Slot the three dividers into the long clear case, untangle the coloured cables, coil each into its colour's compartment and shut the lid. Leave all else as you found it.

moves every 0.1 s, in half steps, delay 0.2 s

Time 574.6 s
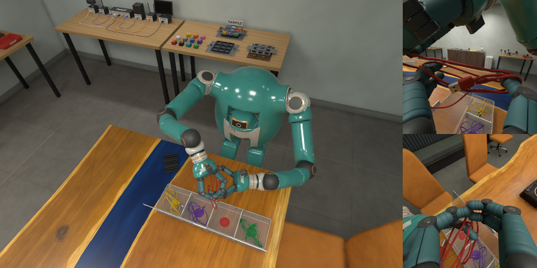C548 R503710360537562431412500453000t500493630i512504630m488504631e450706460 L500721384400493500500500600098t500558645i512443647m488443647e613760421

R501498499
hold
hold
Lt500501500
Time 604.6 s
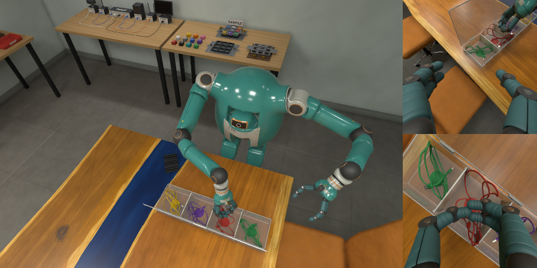C548 R514787377512592463405500470000t500494629i512503630m488504630e463739459 L597755371435571472460500592097t500558645i512444646m488443647e676731447

hold
hold
hold
hold
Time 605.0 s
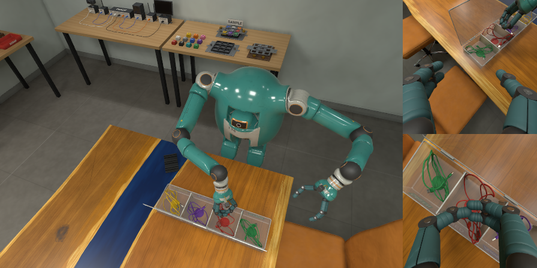C548 R514785377511592462404500472000t500494628i512503630m488504630e463739459 L597755371435571472460500592097t500558645i512444646m488443647e676731447

R500502500
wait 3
R495504517507510501500
R488506533516524501500
R482510547524534501500
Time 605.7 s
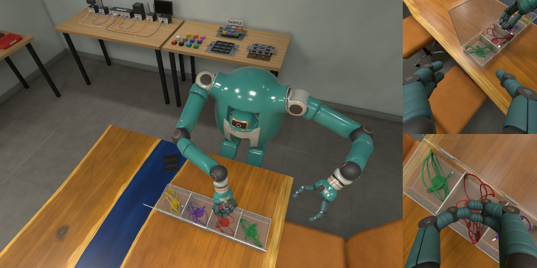C548 R514785378511592462404500473000t500494628i512503630m488504630e463739459 L597755371435571472460500592097t500558645i512444646m488443647e676731447

R481512554528540502500
R481514551528542502500
R485518541525536502500
R490528527516520501500
